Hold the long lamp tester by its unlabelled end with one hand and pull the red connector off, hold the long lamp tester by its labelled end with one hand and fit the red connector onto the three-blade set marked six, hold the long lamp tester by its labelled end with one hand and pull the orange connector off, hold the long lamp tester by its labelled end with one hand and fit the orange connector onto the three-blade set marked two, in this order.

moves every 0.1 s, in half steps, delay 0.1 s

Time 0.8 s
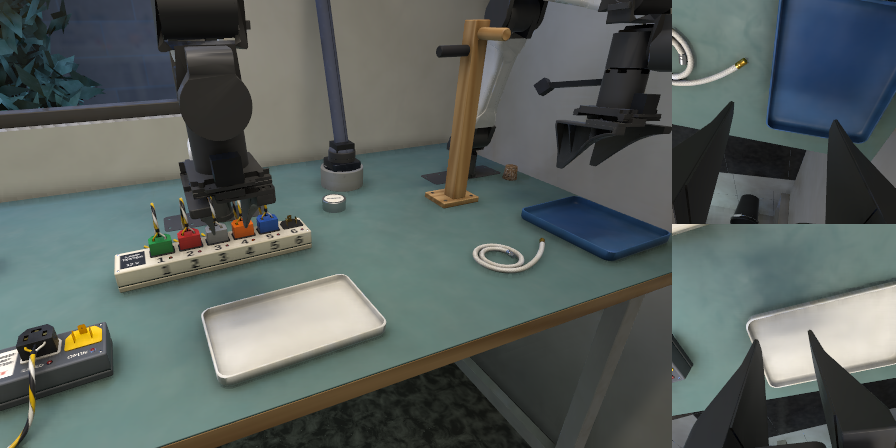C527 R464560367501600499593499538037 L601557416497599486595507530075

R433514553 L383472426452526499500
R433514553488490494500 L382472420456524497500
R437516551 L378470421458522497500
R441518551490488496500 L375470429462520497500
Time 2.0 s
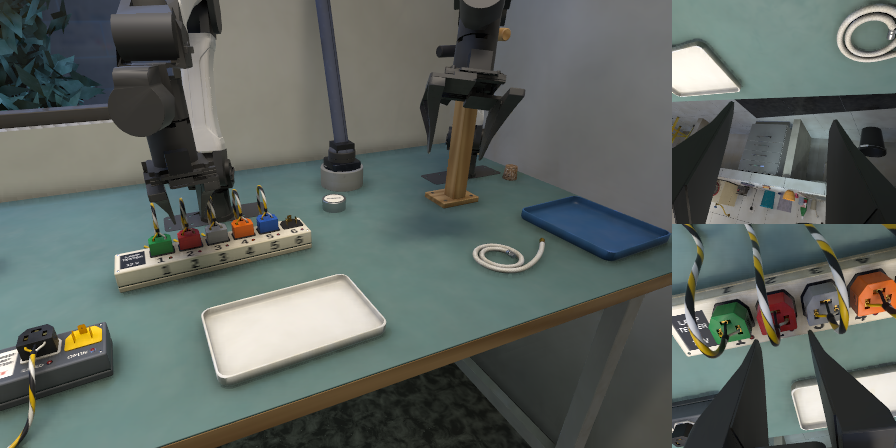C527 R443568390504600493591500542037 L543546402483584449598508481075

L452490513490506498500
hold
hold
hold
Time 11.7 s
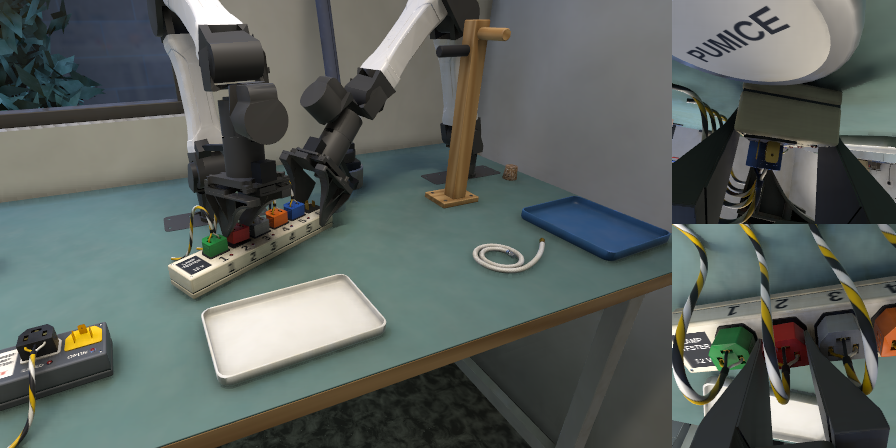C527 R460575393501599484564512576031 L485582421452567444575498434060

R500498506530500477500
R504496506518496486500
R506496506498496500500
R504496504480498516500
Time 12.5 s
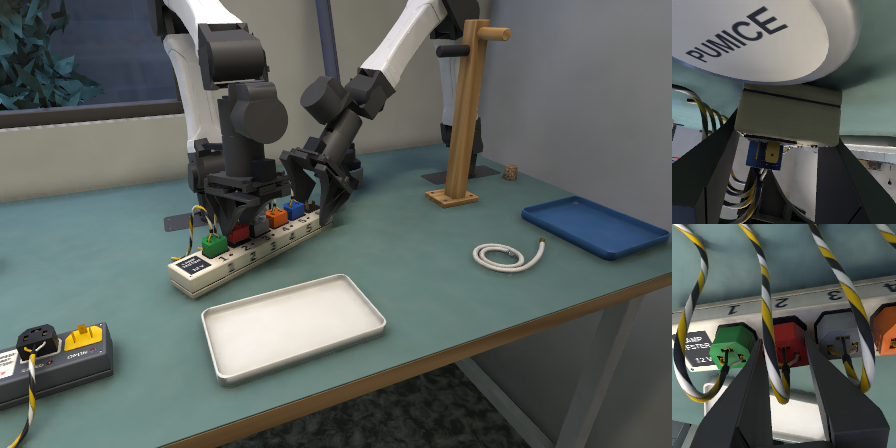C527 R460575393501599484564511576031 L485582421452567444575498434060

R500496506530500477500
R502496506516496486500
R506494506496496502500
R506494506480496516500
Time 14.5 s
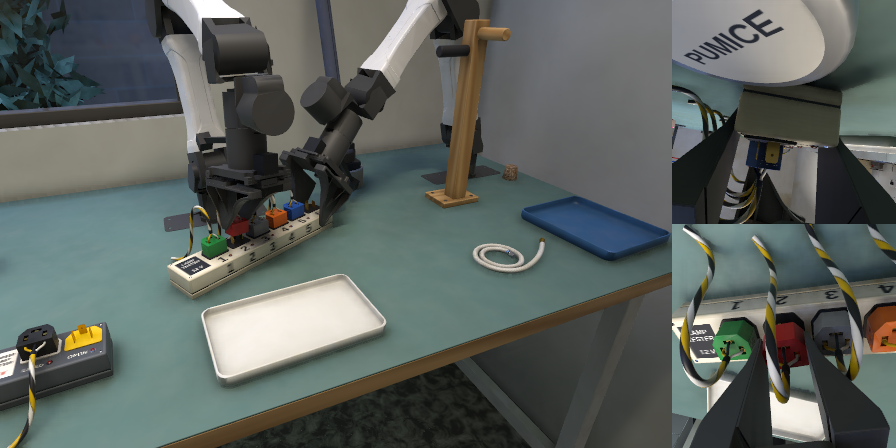C527 R460573394498598482564515576031 L485582421452567444574498433060

R500478502508502494500
R502466508512502494500 L504508502506500494515
R502462514
R500462518512498496500 L504508504
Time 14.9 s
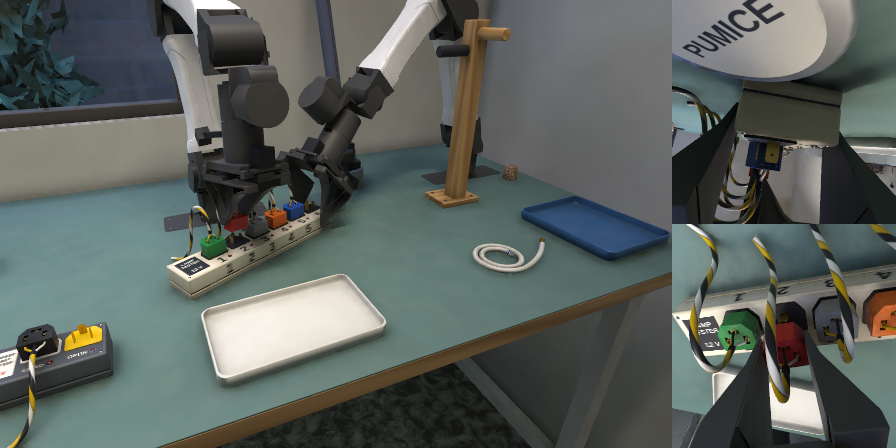C527 R460570393500599483566513574031 L485583420453569445574498433075

R496464520512498498500
R496466520512498498500 L504504504
R498466518512498498500 L506494510
R498468520512498498500 L514480518502500498496
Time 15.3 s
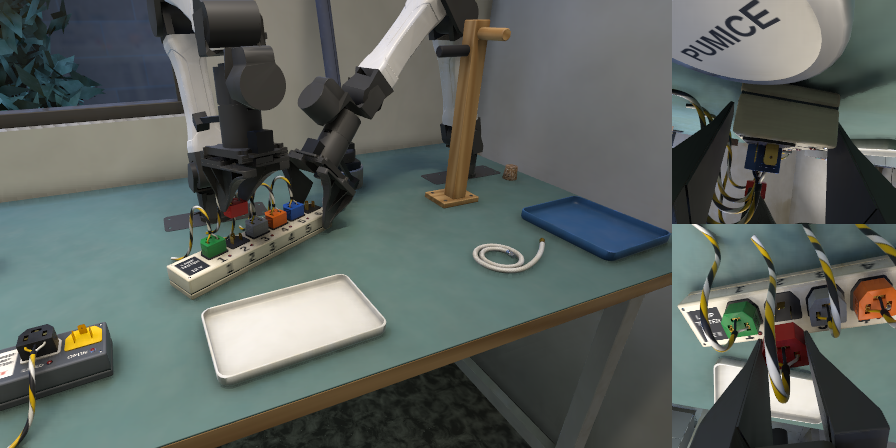C527 R460564394502599486566509574031 L486583421453569445574497433075

R498470520512498498500 L525458535500502496500
R498472520 L541444547498506492495
R498474518510498498500 L557450561498516484500
R502472518510498498500 L571466567498526476495
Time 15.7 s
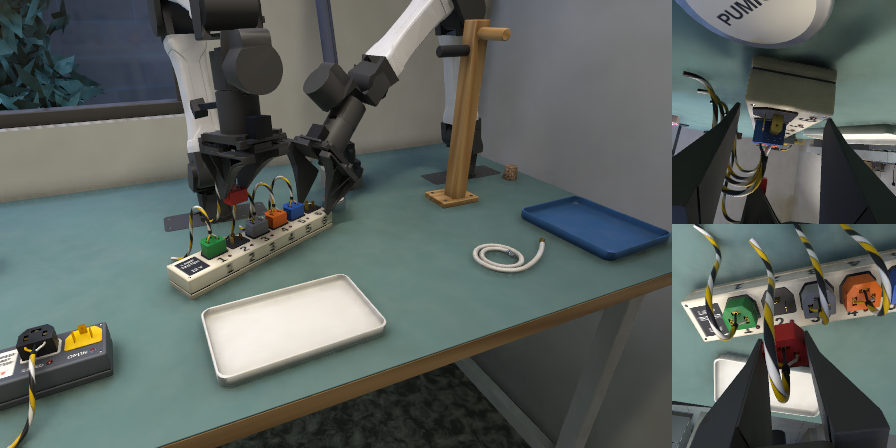C527 R460560395503599489567506574031 L488576425451568445573497432066

R521464530508504498500 L585482572497536466500
R547456549504510498500 L595494574497544462494
R577462570502522498500 L600500576497548460500
R598476586502538498500 L604504576497550458497
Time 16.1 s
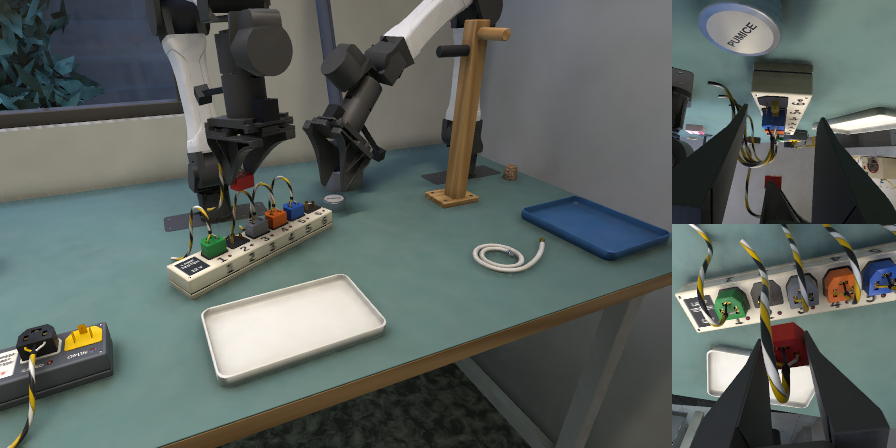C527 R465554398505599490565504576031 L498570434452572450562488423055

R608488592502550498500 L604506576497552458500
R612496592500560496500 L606506576497554458500
R616502588498564496500 L609504574497554458500
R616510584498564494500 L607500574497554458500
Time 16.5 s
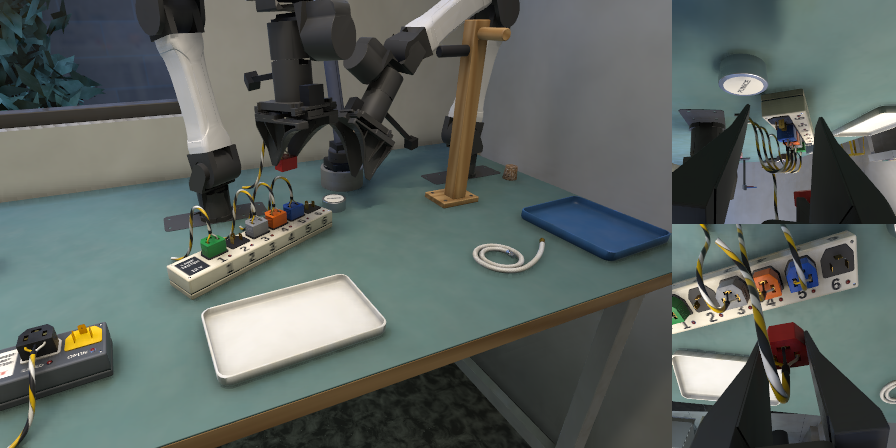C527 R482552412506599491574502568031 L512569444453577457541476412052

R614522586498564494500 L607502574497554458500
R614536588496560494500 L607506572497554458500
R614548590496558492500 L607508570497552458500
R612558586496554492500 L603506564497550460500
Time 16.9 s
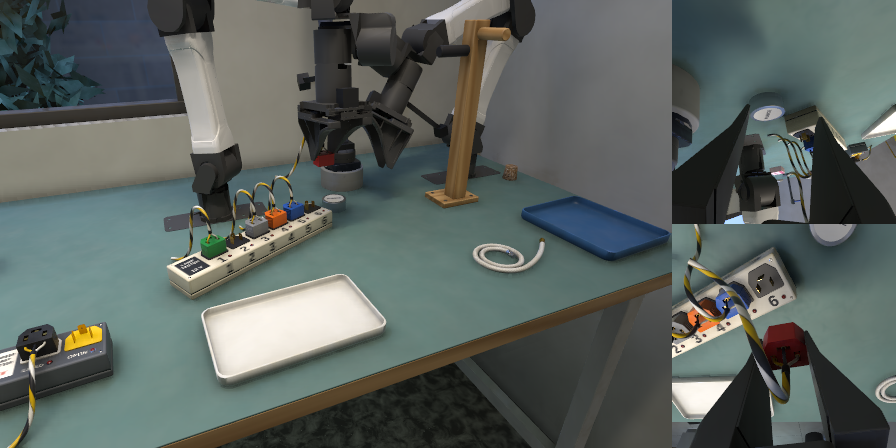C527 R497556426503599490586502550031 L525568454456583465515468406052

R607568574496548490500 L589504554499542466500
R597574560498540490500 L573504542501534470500
R575570540 L553506529
R554562523498522490500 L534506519502516484500
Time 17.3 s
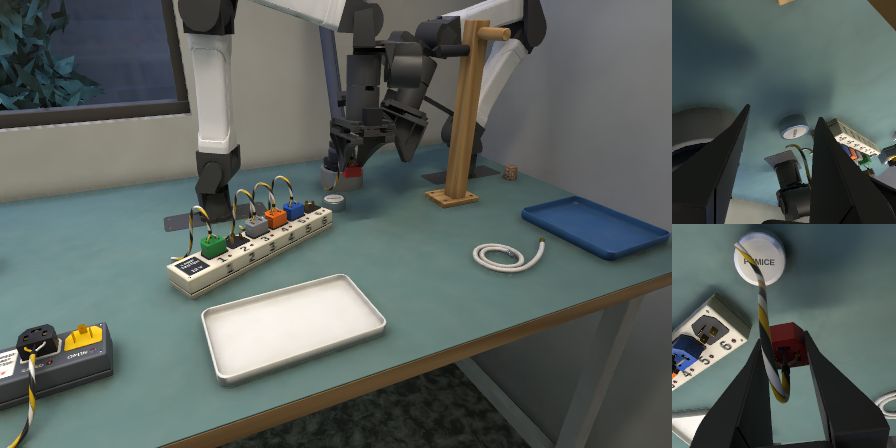C527 R510566438502599489594502535031 L536567460461587470494465406052

R536542511
hold
hold
hold
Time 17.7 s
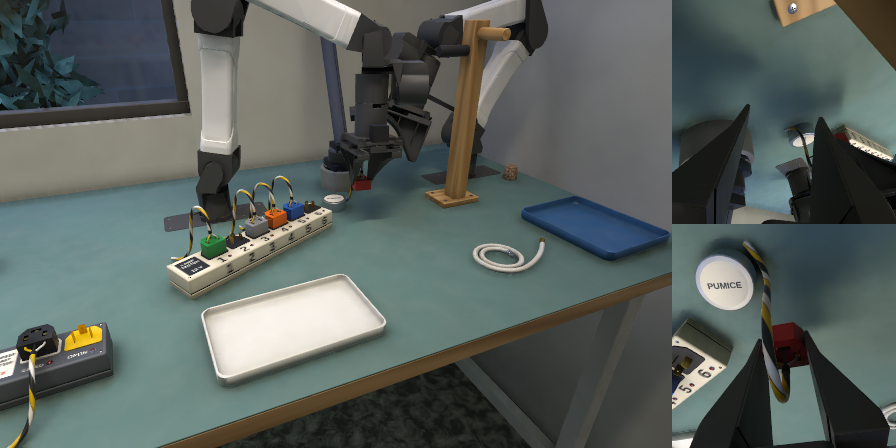C527 R515572441504599489596500529031 L538567462464589472488466407052

hold
hold
hold
R506510500498502498500
R510518500498502496500
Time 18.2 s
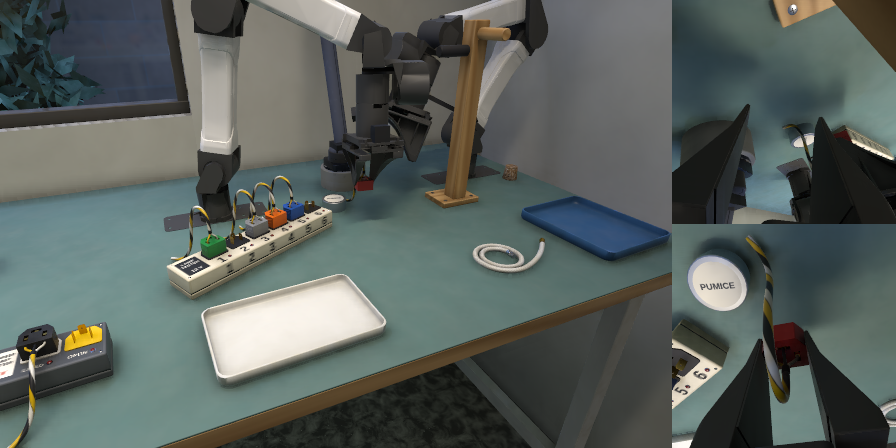C527 R515572440505599489596499528031 L538567462464589472488466407052

R512530498498500494500
R516540492498500492500
R518548484498498492500
R518552476
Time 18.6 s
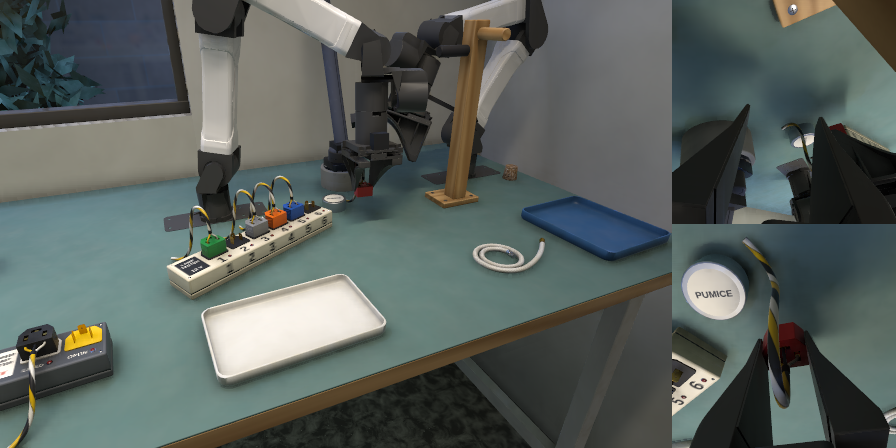C527 R515576440505599488596498528031 L538567462464589472488466407052

R519550474
R518542476
R516532482
R516522486500496494521
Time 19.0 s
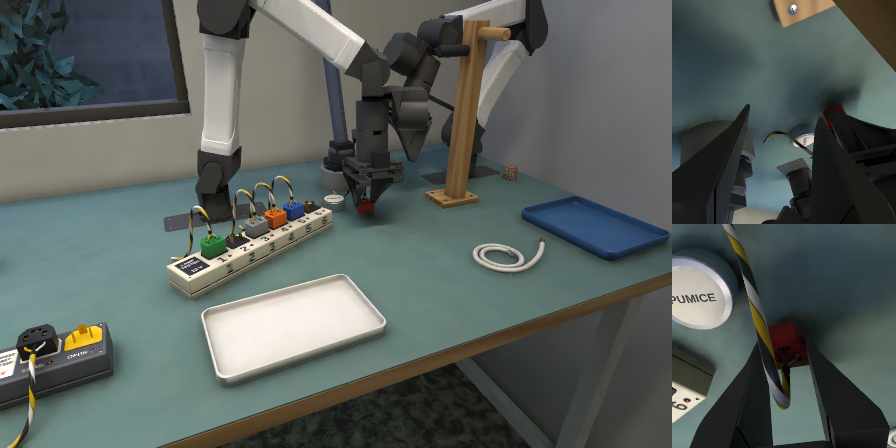C527 R516583437506599488596498527031 L538567462464589472488466407052

hold
hold
hold
R504504500
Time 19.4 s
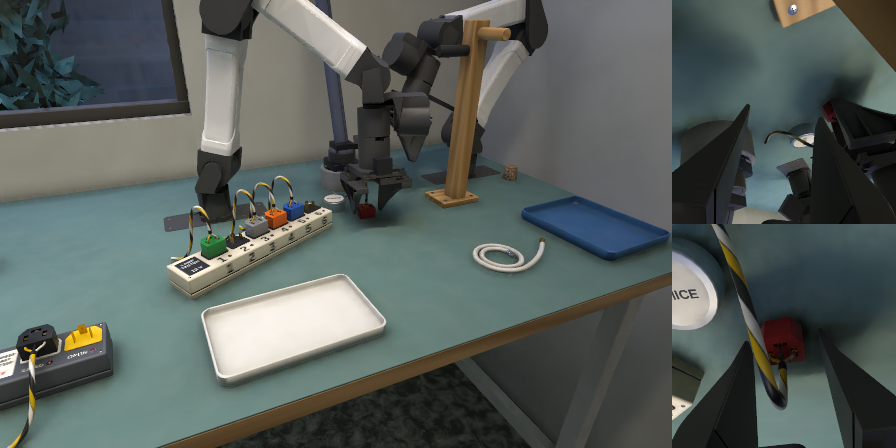C527 R518585436508599488596496528052 L538567462464589472488466407052

hold
hold
R500490492502496502500
R498476482504496506503
R495452464506498508500 L498494504500502492500
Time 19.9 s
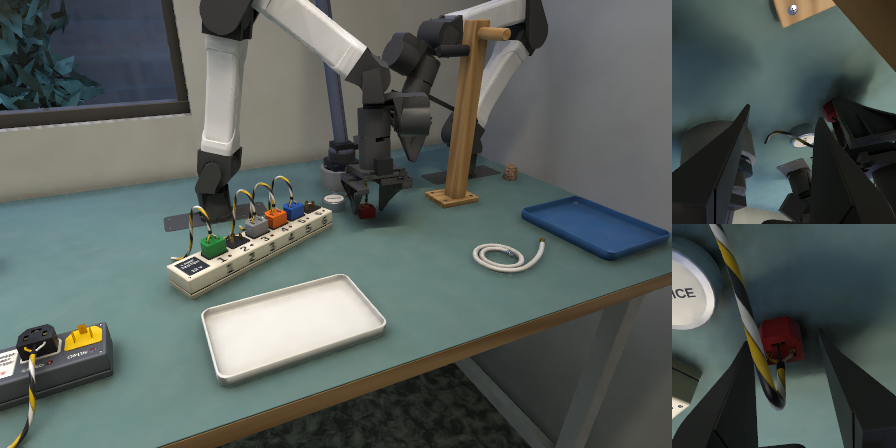C527 R518585435508599488596495528053 L538567462464589472488466407052

R487438448508500510503 L492484504498504486500
R469442427510504508500 L480464504496508476500
R452454415514510506504 L472448499495512468500
R430472409520518504500 L470440497493516460500
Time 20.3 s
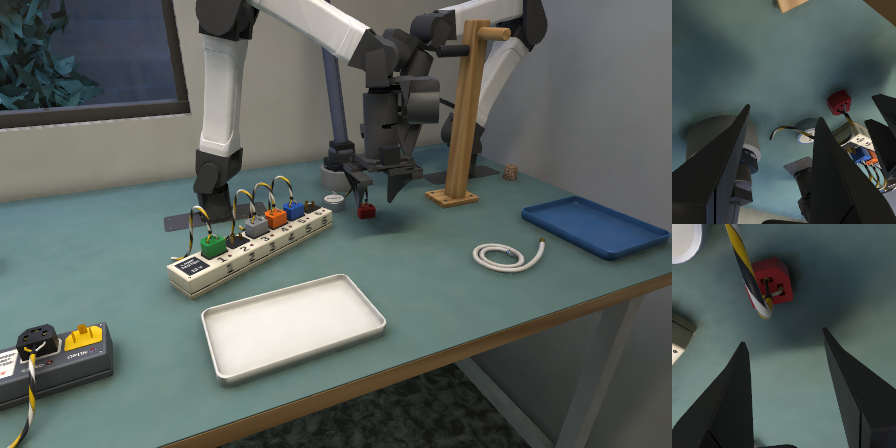C527 R519577426508599490597495524062 L535564462468591473482466408052

R416484408524524502504 L472444493493522454500
R402494412528528503500 L478458484493526450500
R398496416532528501505 L483476474493532452500
R400496418532528499500 L485498462495540456500
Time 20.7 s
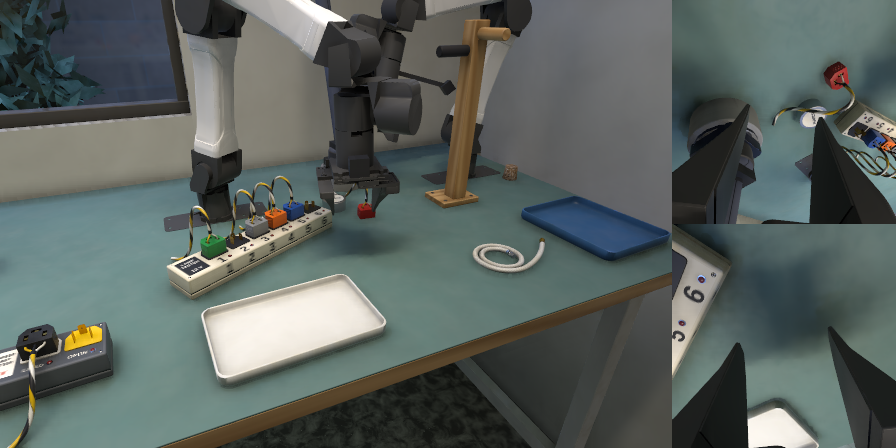C527 R507575409505600498600495506071 L527556461481595473467468411052

R404492418532530497504 L483516452497548464500
R406490420530530495500 L481530444499554470500
R406488422530530493500 L477536438499560474500
R405482426530530493500 L471536435496562478500
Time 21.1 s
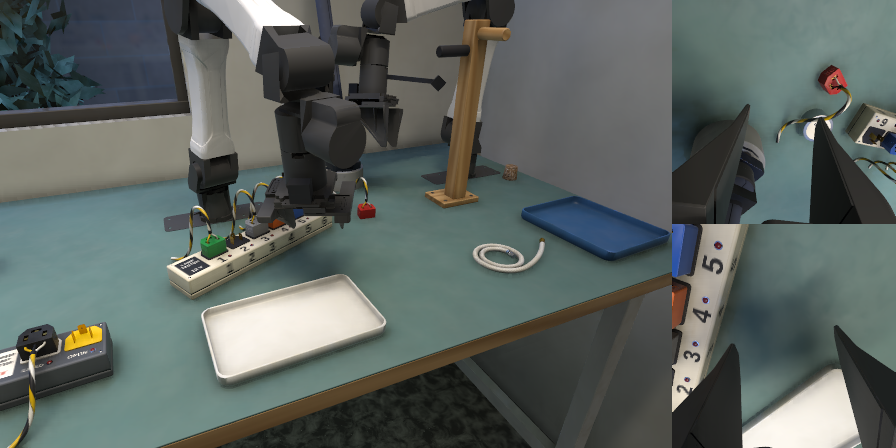C527 R492574393507599509599495485075 L525559455494597475446476419052

R403474430530530493500 L467532437496564480500
R395470434530532491500 L467526439496562478500
R389470442532532491500 L467518441496560476500
R383478460532532491500 L463510443496560476500
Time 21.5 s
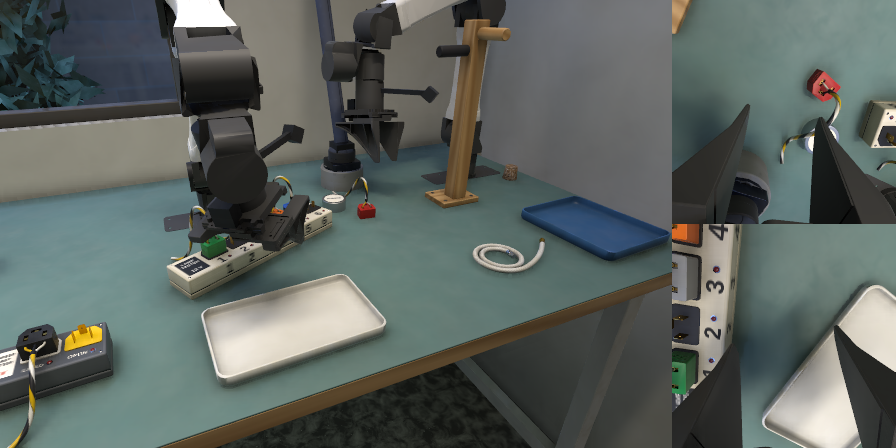C527 R476572379513598518593494464075 L522564446499597476425483436052

R384488478532532491500 L461504441494558476500
R386498494530534491500 L459504441494558476500
R394508504528532489500 L459506443494556478500
R412514508522528488500 L465508449494550482500
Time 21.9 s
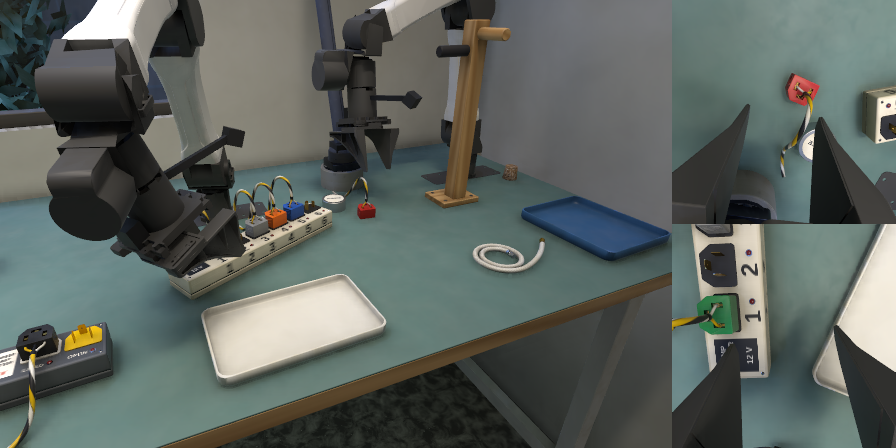C527 R458571372520594527584498445075 L517565439504597475410492457052

R436514511516520490500 L473506461494540486500
R462510511 L482504476496528492500
R482504514506504496500 L490502486
L496500492500510498500
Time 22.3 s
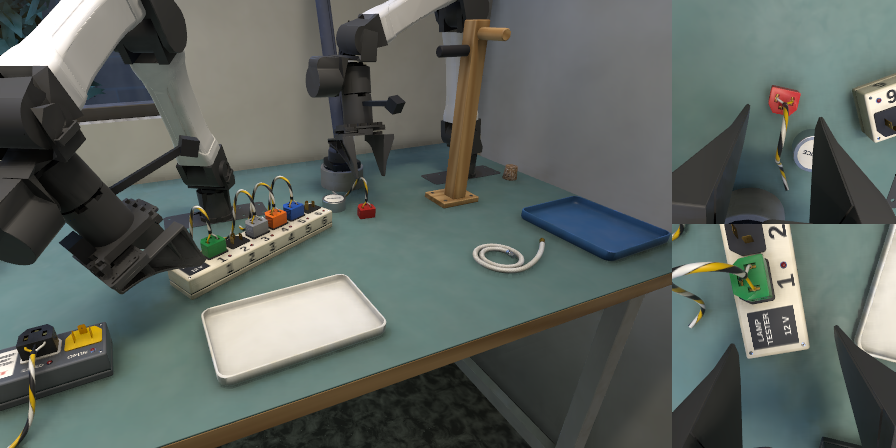C527 R447574373526591531576500435075 L514567434505596473404498473052

R500498508504500498500
hold
hold
R502504506 L498506502504502500500
R500510508 L498512504508502500500
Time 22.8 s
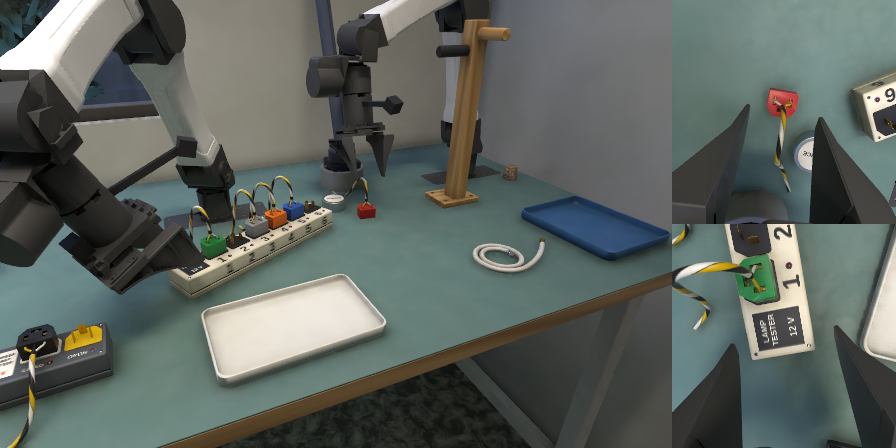C527 R447574374527591532576501435075 L514567433505596473403498476052

R498520510504498500500 L496526506514502500500
R496530508504498500500 L494542508520504500500
R496540506504498500500 L490556508518504502500
R498548504502498498500 L486568506514504504500
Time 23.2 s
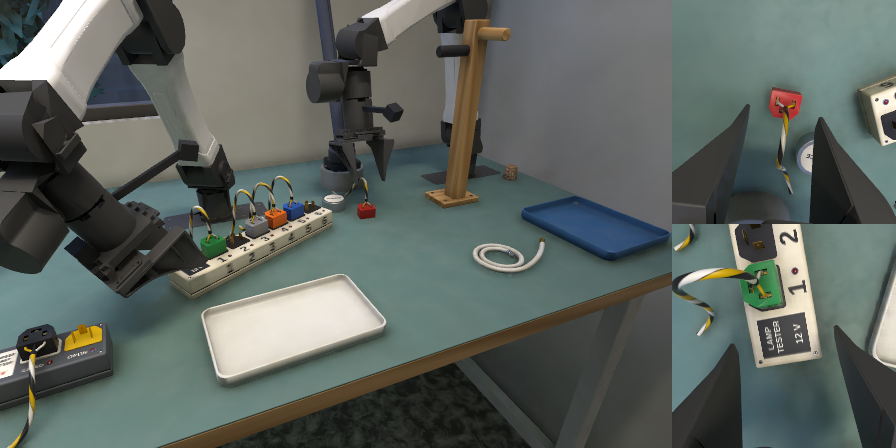C527 R447576376527590535576503435075 L514570433506597478403501475052

R502550504502498494500 L484570502
R504550502502498492500 L480568498504502508500
R508542498500498492500 L478556496
R510532494498498492460 L476546496
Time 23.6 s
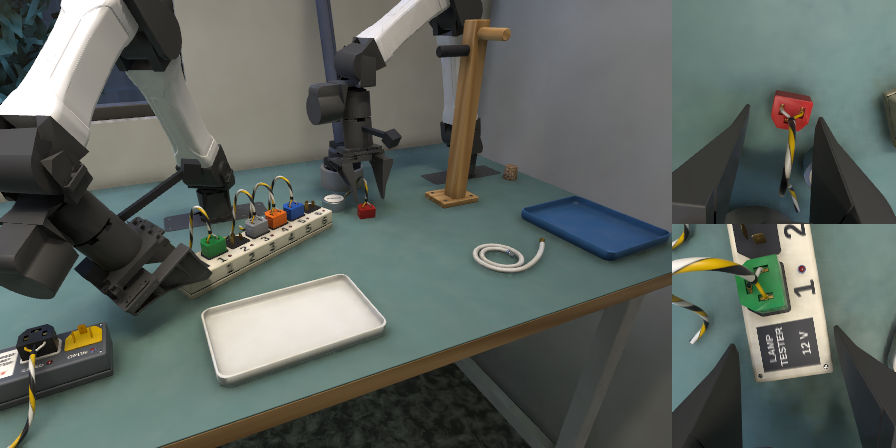C527 R447582378528588539576504435075 L514580435507598483403503476052

R510522492496498492460 L480532496
R506514494496500494460 L484524496498500508500
R504512496498498496490
R504510496496498496490
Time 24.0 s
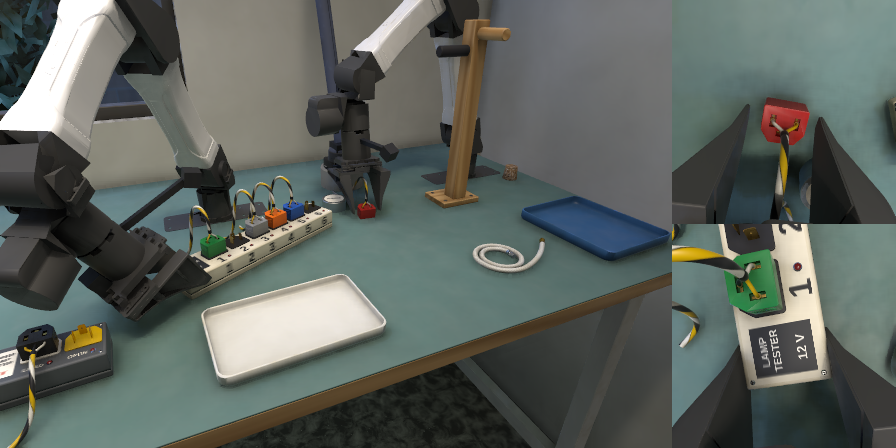C527 R448585378530587539576503435060 L512585434505598483403500476052

R504510494496498496490
L494504500500500502460
L496504500500500502460
L498504500500500502461
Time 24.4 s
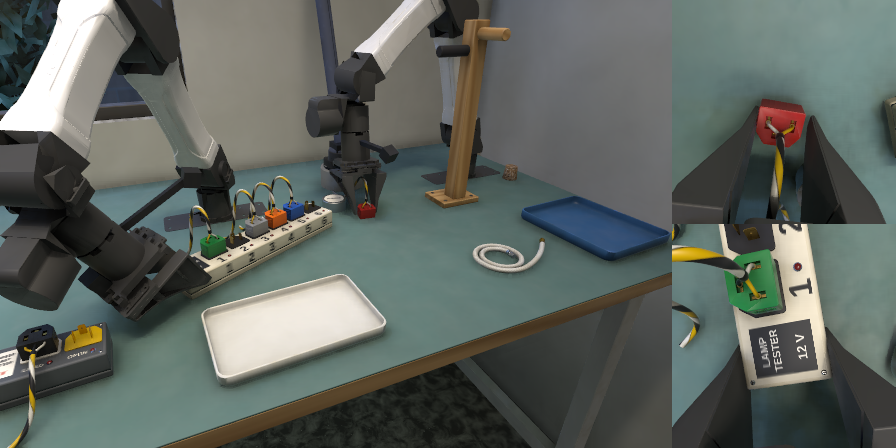C527 R448585378530587539576503435060 L512585434503598482403499477031

hold
hold
L496504502
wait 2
L496490502
L498470502502500500500
L498436504
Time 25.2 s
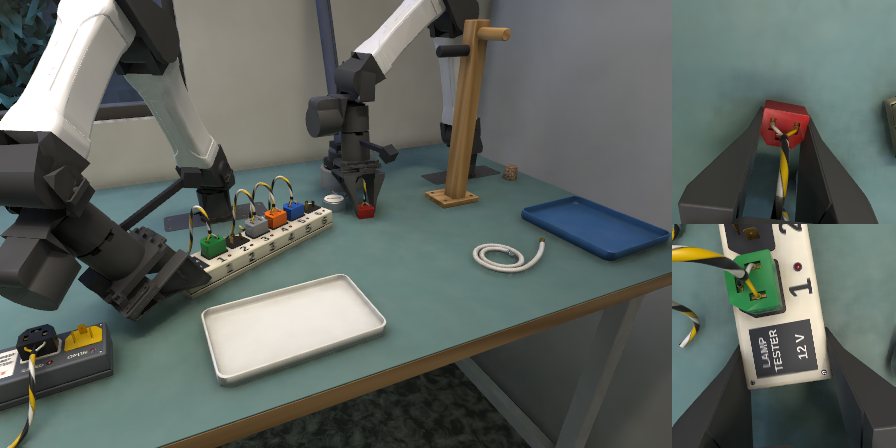C527 R448585378530587539576503435060 L512585434503598482403499477031

L504402506502498498500
R502510498496502496500 L520388512504498494500
R500508502498508496500 L542392517504496490500
R502506512498516498500 L570418519504492488500
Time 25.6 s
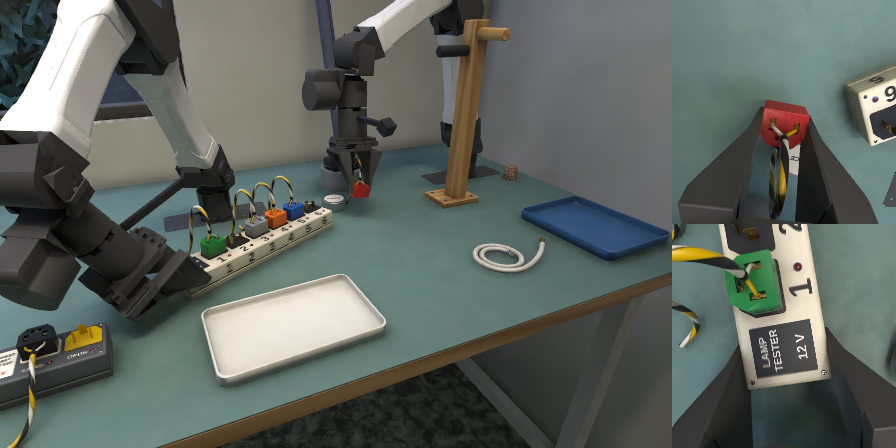C527 R447584378530587539576503435060 L509571433499598480403494477031

R504506524500526500500 L590446518502488488500
R513506538500534502500 L602466512498484488500
R523506550500540502500 L602476504496484490500
R543508563500542502500 L596480500492484494500
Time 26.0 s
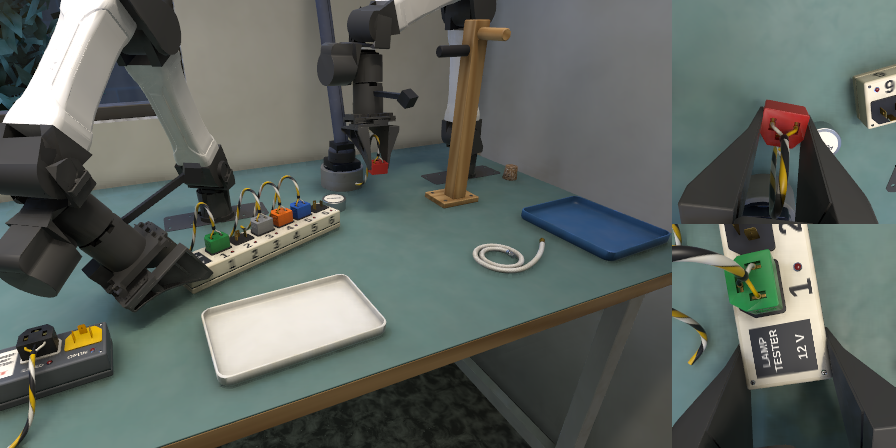C527 R448584382535587535570500428060 L520562435503598480404498472031

R559508569500544500500 L588482498490484496500
R573510567498542498500 L570486499492488496500
R583510564496542498500 L552490499492490496500
R589512562496540496500 L532494499
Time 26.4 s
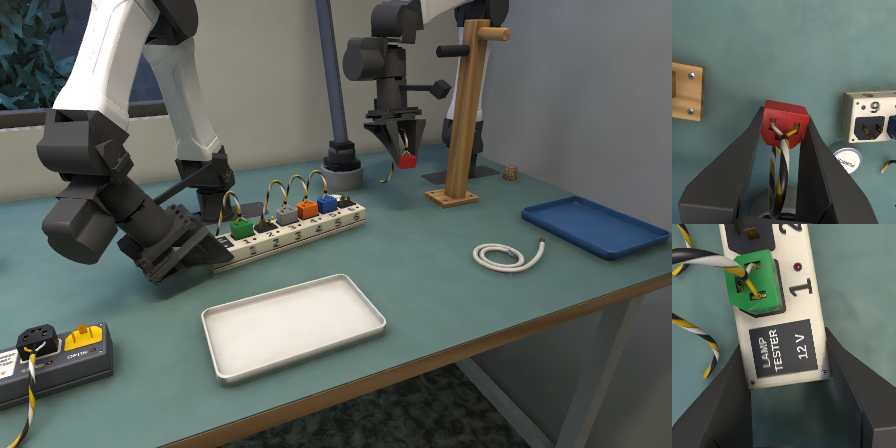C527 R455584395539587530557502418060 L532560435506597477406498465031

R591512558496538496500
R589510552496536496500
R587508546496534496500
R573508534496530496500 L502506502
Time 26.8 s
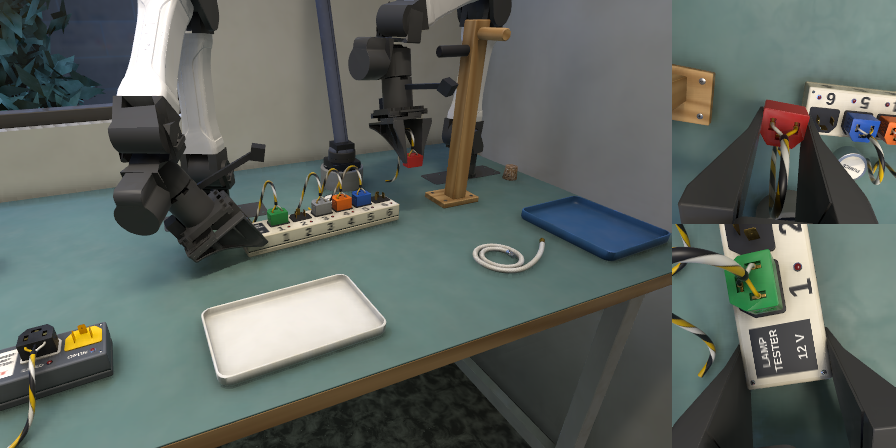C527 R468584407544587523546500411060 L534560435507597476407498464031

R558508521498526498500 L498516504
R534516509498516500500 L490528506
R514522498500508504500 L484536504
R500524494 L480536500
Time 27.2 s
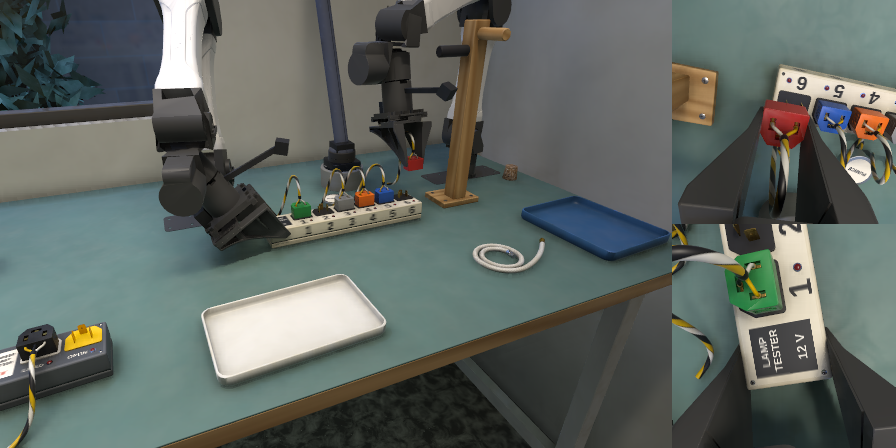C527 R476584412548586518538498408060 L534562436509597477407500464031

R496522490496500506500 L480532498496498504500
R494520488 L484522496498498504500
L490512496498500502500
hold
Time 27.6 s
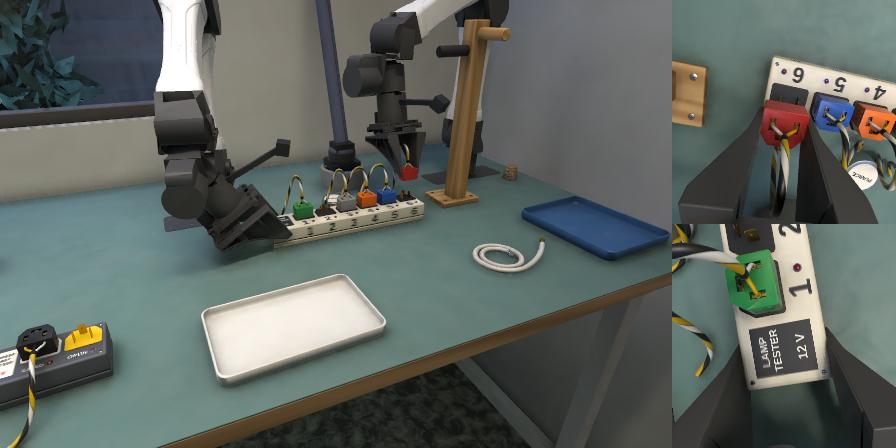C527 R477585413548585520538501407060 L532567437509597477407500464031

hold
L498502500
hold
L498502498
L496506496500500502500
L494512492500502504500
L490522492
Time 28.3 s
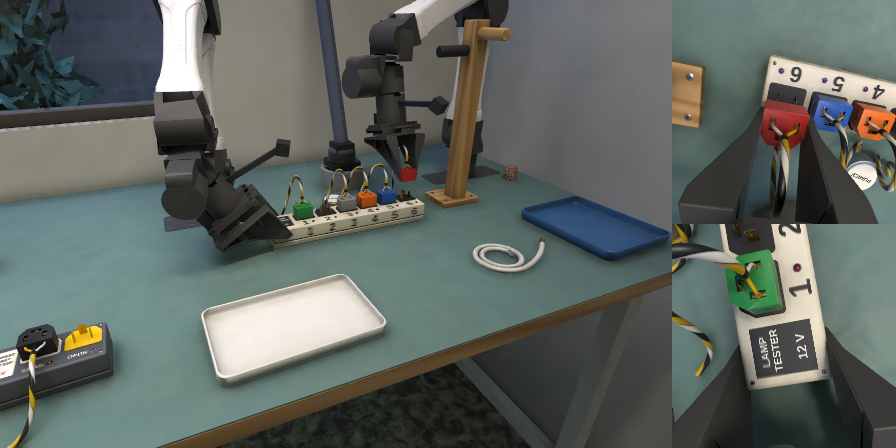C527 R477585413548585520538501407060 L532567437509597477407500464031

L486528492502504506500
L486528494
L488524494
L492516496
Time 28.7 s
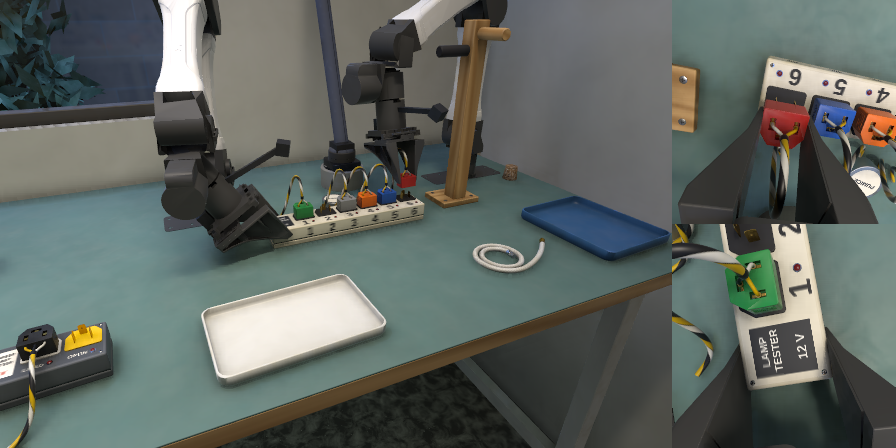C527 R477585413548585520538501407060 L532571436508597478407500464031

L496508496500502502500
L498504496
hold
hold
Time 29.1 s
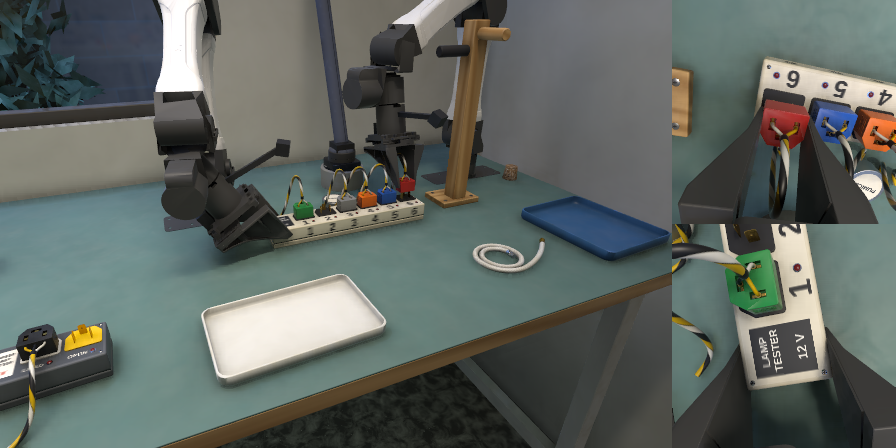C527 R477585413549585520538501407060 L532572436507597478406499465031

hold
L498502498500500500500
L500502496
L500506496500500498500
L500510496502500496500
L498510498
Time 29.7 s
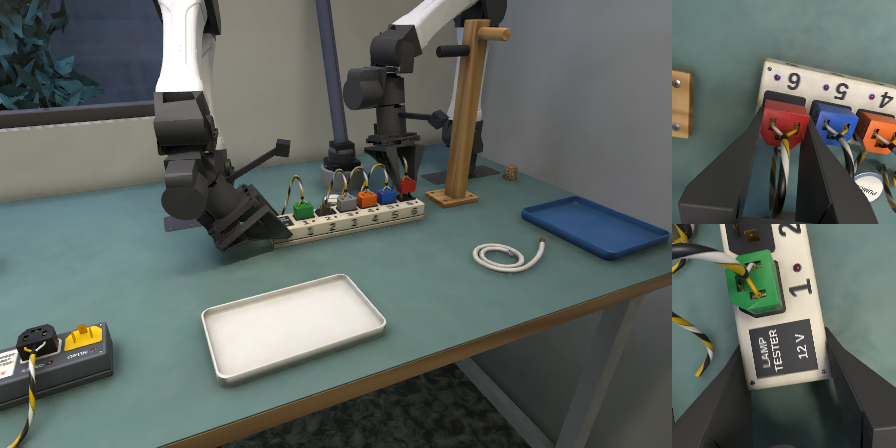C527 R477585413549585520538501407060 L532573436508597479406499465031

hold
hold
hold
L498512496498500504500
L496524494494502506500
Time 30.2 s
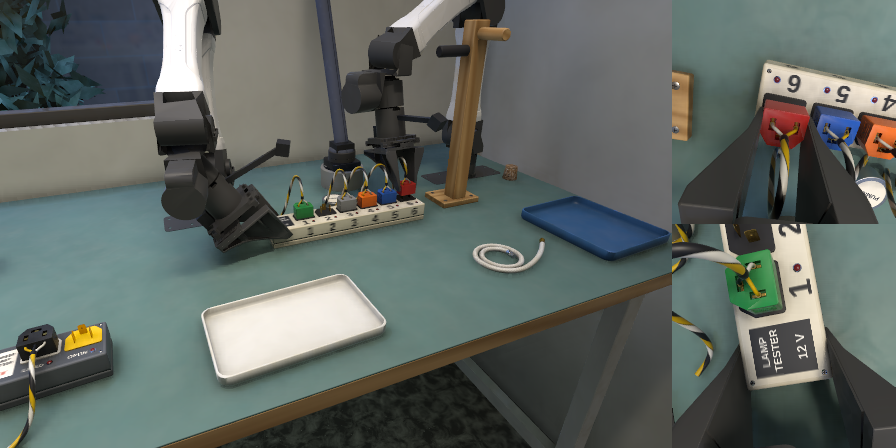C527 R477585413549585520538501407060 L532574435509597479406501465031

L496530494
L496528494494502506500
L496526494494500512500
L494526494494500516500
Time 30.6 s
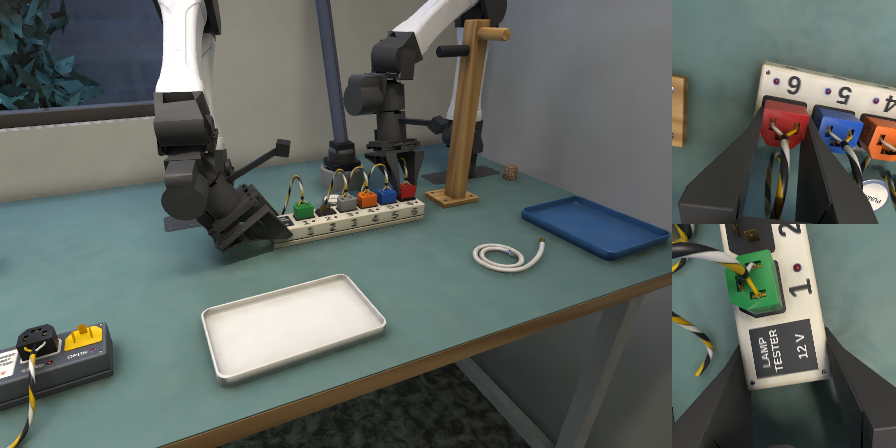C527 R477585413549585520537501407060 L532576435507597476406499465031

L492520494496500510500
L492522494502500496500
L490522492508500484500
L492524494510500480500
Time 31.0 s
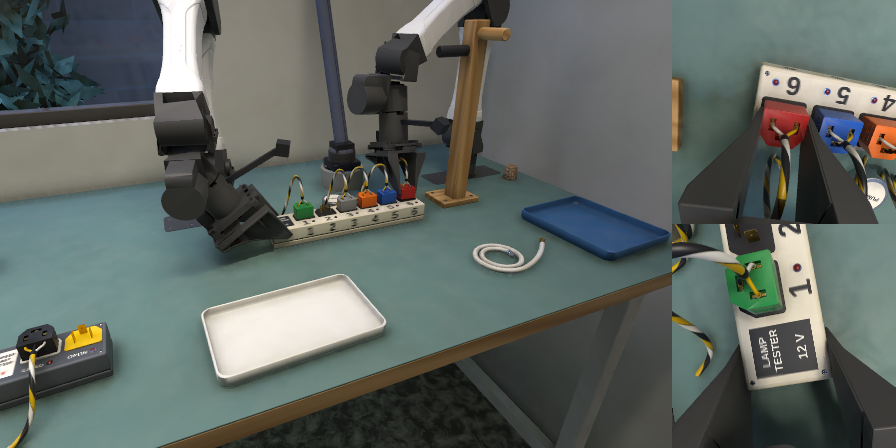C527 R477585413549585520537501407060 L532577435506597475406496465031

L492520494506500492500
L492518496498500508500
L494516496494502520500
L492514494492502524500
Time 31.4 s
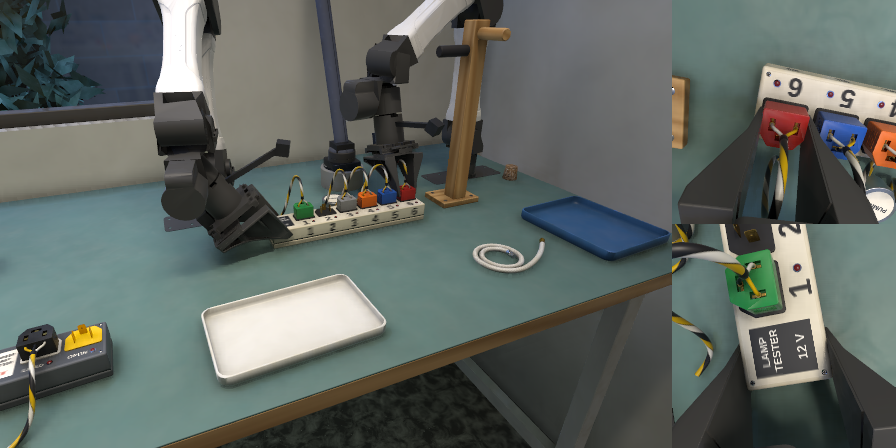C527 R477585413549585520537501407060 L533578435511597477406503465032

L492514494498500514500
L492514494504500504500
L492514496506498498500
L492514496
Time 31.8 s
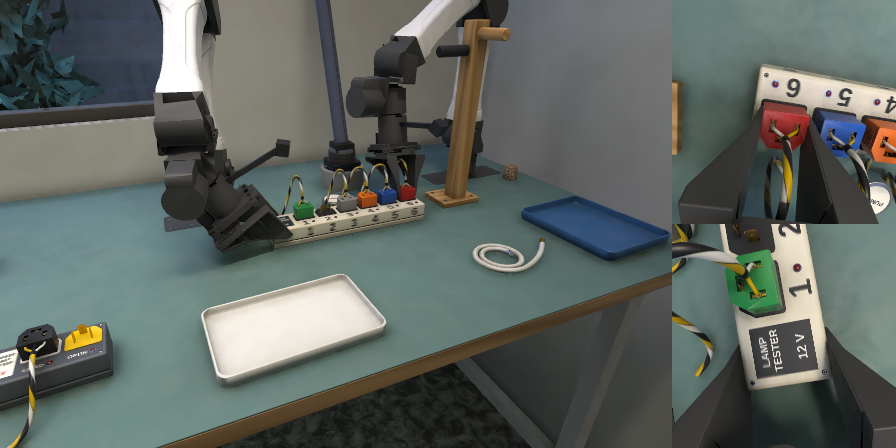C527 R477585413549585520537501407060 L532578435506596475406497466032

hold
hold
L492506496
L494498496
L494492496
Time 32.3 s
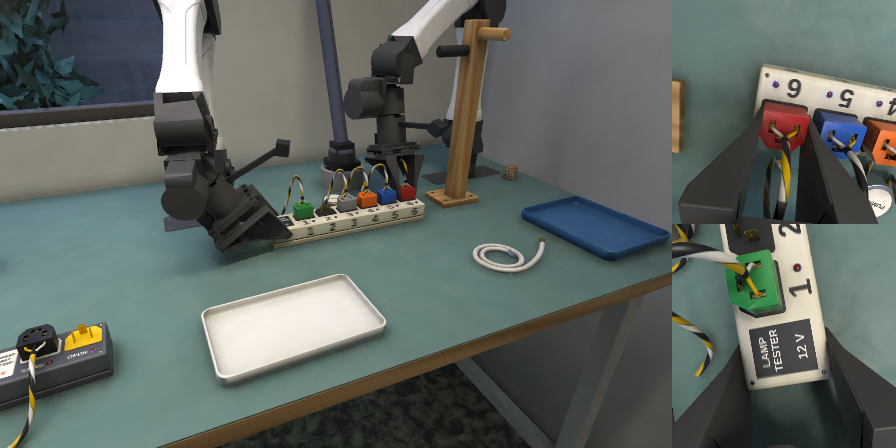C527 R477585413549585520537501407060 L532578435508597476406499466031

L494490496502500504510
L494490498500500502505
L494490498
L496486500498500504500
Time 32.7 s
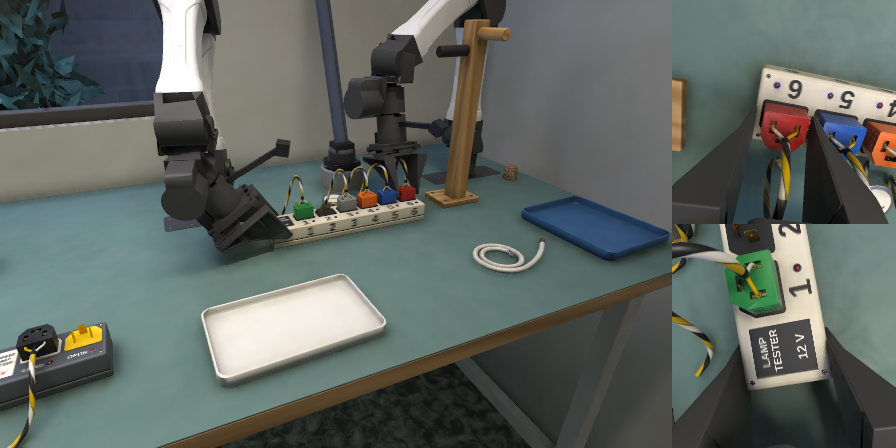C527 R477585413549585520537501407060 L532576435508597476406499465037

L500478500498500506500
L504456498496500504500
L504438496498502502500
L492422488500502496500
